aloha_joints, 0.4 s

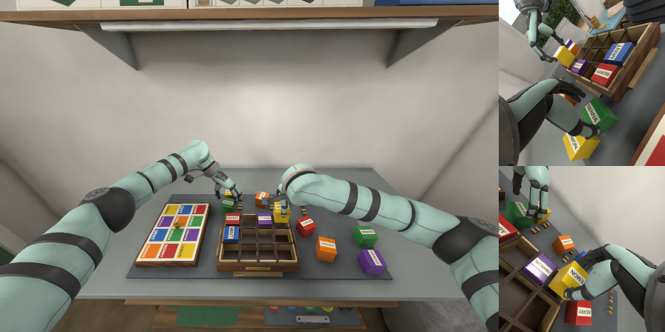R joints 75 44 -58 109 79 -108 106, 535 -75 127, 0 0 -100, 100 4 0, 41, tips 13 9 105, 20 62 105, 5 63 105. L joints 83 34 -65 43 147 -97 -54, 605 117 81, 0 -1 -100, 23 97 -1, 58, tips 13 -4 104, 20 -74 106, 6 -75 106. Torso joints 234. Base. Camera 160 5 537, 83 5 -56, 6 -100 -1
[1.454, 0.598, -1.130, 0.755, 2.569, -1.685, -0.935, 0.72, 0.013, -0.004, 0.104, 0.020, -0.074, 0.106, 0.006, -0.075, 0.106, 1.312, 0.761, -1.005, 1.895, 1.385, -1.882, 1.854, 0.51, 0.013, 0.009, 0.105, 0.020, 0.062, 0.105, 0.005, 0.063, 0.105, 0.234, 0.000, 0.000, 0.000]

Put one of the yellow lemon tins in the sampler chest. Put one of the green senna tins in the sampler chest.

[1.412, 0.553, -1.060, 0.710, 2.495, -1.707, -0.951, 0.58, 0.013, -0.010, 0.104, 0.020, -0.070, 0.106, 0.006, -0.069, 0.106, 1.263, 0.737, -1.035, 1.871, 1.292, -1.837, 1.821, 0.32, 0.014, 0.021, 0.104, 0.020, 0.057, 0.104, 0.005, 0.057, 0.104, 0.235, 0.000, 0.000, 0.000]
